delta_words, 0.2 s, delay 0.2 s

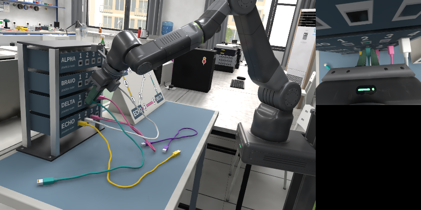R -195 256 820, -51 84 20, 35 0 93, 13. Camera 414, 3 29 96, 99 -11 0

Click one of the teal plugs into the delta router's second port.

R right 2 up 1 near 1 open 10
